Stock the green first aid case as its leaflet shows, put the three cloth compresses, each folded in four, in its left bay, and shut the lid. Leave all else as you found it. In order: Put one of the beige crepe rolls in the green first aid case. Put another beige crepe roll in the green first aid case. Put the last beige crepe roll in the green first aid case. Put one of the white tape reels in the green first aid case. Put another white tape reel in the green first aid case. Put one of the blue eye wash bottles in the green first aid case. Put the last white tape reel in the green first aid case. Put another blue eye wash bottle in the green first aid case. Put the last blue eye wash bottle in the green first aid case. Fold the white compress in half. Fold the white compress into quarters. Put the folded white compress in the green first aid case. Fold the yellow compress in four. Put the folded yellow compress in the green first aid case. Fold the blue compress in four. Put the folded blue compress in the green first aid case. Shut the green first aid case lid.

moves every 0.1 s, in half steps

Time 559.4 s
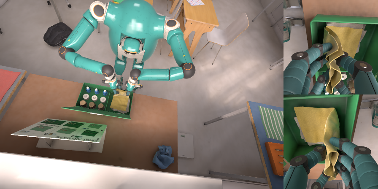C563 R497724362530595491511506599000t500493647i512506648m488505648e411678400 L513725361487599496489494401000t500508647i512495648m488495649e590640363

R497516472512500499500 L497516472512500499500
R497516472514500498500 L497516472512500499500
R497518472514500498500 L497520472512500499500
R497520474512500499500 L499522472512500499500
R497524476512500499500 L499524476512500499500
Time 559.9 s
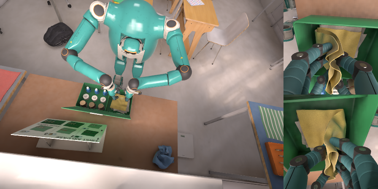C563 R496729354531595503511493599000t500493647i512506648m488505648e416679397 L512730353489599507489506401000t500508647i512495648m488495649e588645363

R498526480512500499500 L497526478512500499500
R496526480512500499500 L498526480512500499500
R496526482512500499500 L498526482512500499500
R498528484510500499500 L498530484512500499500
R498530486508500499500 L498530484510500499500
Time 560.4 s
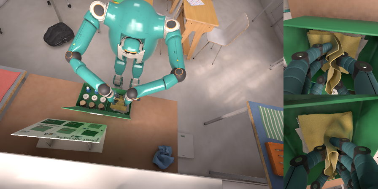C563 R495737350533594514510482598000t500493647i512506648m488505648e422680394 L511737349490598519489518402000t500508647i512495648m488495649e583653363

R497528488508500499500 L499528488508500499500
R499526490506500499500 L501526490506500499500
R499518492504502500500 L501520494
R500512496 L500512496502500500500
R500506498502500500500
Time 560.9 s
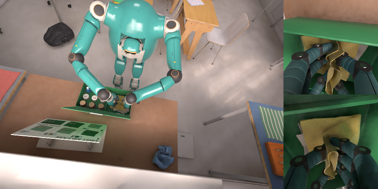C563 R495742348533593518511478597000t500493647i512506648m488505648e425682393 L511742347490597524489523403000t500508647i512495648m488495649e579658364

R498502500 L500502500
hold
hold
R500500500
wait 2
Rm500490496
Rt500505497i500497498m500496497 Lt500495497i500503498m500504497
Rt500494498i500506499m500506498 Lt500505498i500493499m500494498
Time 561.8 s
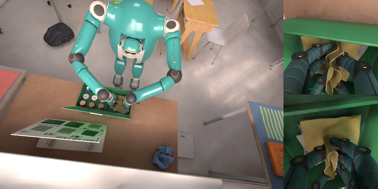C563 R495742348533593518510477597000t500493647i512506647m488506648e426682393 L511742347490597524489522403000t500508647i512494648m488494648e579658364

Rt500488499i500512499m500513498 Lt500511498i500487498m500487498
Rt500486499i500513499m500514499 Lt500513499i500486499m500486499
Rt500491500 Lt500509500i500490500
Ri500505500m500505500 Lm500495500
Rm500501500 Li500499500
hold
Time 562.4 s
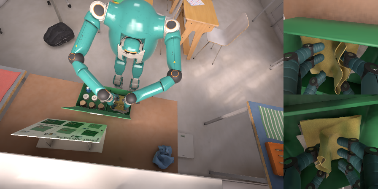C563 R495742348533593518510477597022t500480645i512519646m488519646e426682393 L511742347490597524489522403023t500521645i512481646m488481646e579658364

hold
hold
R500500498496500500500 L500500498496500500500
R499500494490500501500 L499498494490500501500
R499498490482500504500 L499498488482500500500
R498498486474500505500 L498498484476500501500
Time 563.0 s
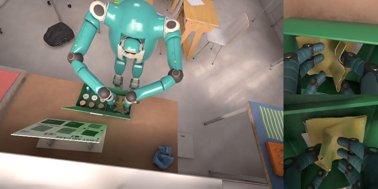C563 R495742346532594509511487599022t500480645i512519646m488519646e424682394 L511742345490599514489513401023t500521645i512481646m488481646e580656363

R496498482470500504500 L498496482470500504500e512474497
R496500480468500504500 L498496482468500504500e512472497
R498498480466500504500 L496496480468500504500
R498498480468500504500 L496498480468500506500
R498490482476500503500 L496490484476500505500
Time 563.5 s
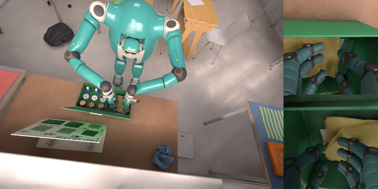C563 R494741340529594481511516598022t500480645i512519646m488519646e419683398 L510741339486598485489483402023t500521645i512481646m488481646e583651363

R499482488484500502500 L499482490484500502500
R499476492490500501500 L499476492
R499472494 L499472494496500500500
R502470500 L500470500
R500472504 L502472504
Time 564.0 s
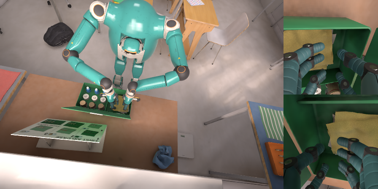C563 R494734338528593475511523597022t500480645i512519646m488519646e417680397 L510734337485597479489478403023t500521645i512481646m488481646e584646363

R501472506 L501472506
R501470506 L501470506
R503470508 L501472508502500500500
R501472508502500500500 L501472508e502476500
R501472508 L501472508
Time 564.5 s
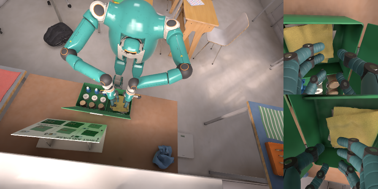C563 R494726341528593476511522597022t500480645i512519646m488519646e415677396 L510726339486597480489478403023t500521645i512481646m488481646e586641363

R501472506 L501472508
R501474506 L501474506502500500500
R501476506 L499474506
R500482504502500500500 L500482504
R502488502 L500490502
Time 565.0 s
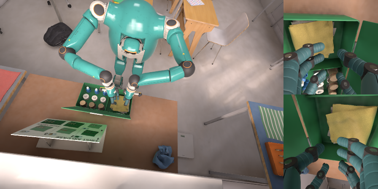C563 R494720342528593477511521597022t500480645i512519646m488519646e414674395 L510720341486597481489479403023t500521645i512481646m488481646e588637363

hold
hold
R500500502
hold
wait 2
B500501500
